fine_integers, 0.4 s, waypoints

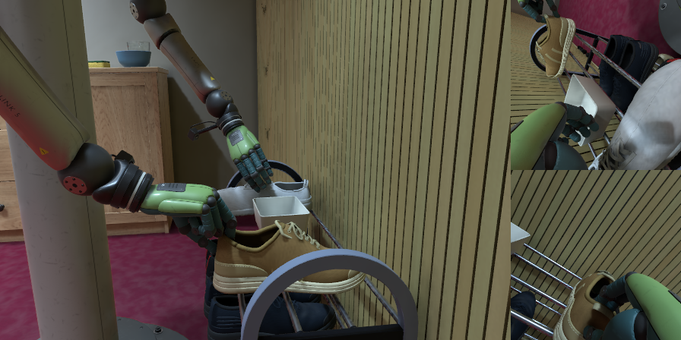R 355 -103 481, 37 19 -91, 88 25 41, 3, tips 16 39 123, 23 59 125, 6 54 125, -10 43 56, -22 42 51. L 334 294 484, 47 27 -84, -27 95 15, 72, tips 15 -4 125, 21 -90 125, 4 -91 125, -13 -91 122, -27 -89 109. Camera 536 -641 727, -21 95 -22, 98 21 -2
35467,-10314,48064,17261,23259,5680,334,1597,3857,12339,2276,5933,12486,575,5449,12475,-992,4312,5596,-2194,4206,5055,33410,29388,48449,-3017,25821,3018,7193,1521,-357,12467,2131,-9042,12511,381,-9058,12521,-1283,-9098,12184,-2715,-8870,10928

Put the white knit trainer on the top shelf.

35351,-9754,47678,16729,23651,5883,0,1797,6262,11238,2262,5088,12190,491,3733,11450,-1015,4255,5579,-2142,4165,5084,33796,29807,45991,-2838,25903,2847,7213,1533,-434,12427,2128,-9059,12509,386,-9081,12518,-1288,-9115,12184,-2804,-9236,10784
